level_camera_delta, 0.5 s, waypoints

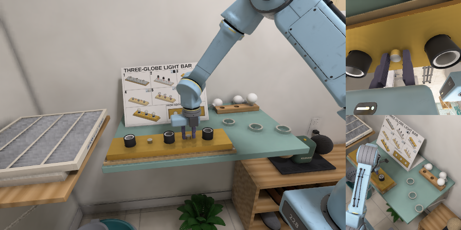R 52 377 595, 1 100 0, 100 -1 10, 26. Camera 432, -3 43 90, 100 6 0

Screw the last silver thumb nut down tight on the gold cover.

R497501501500483500474
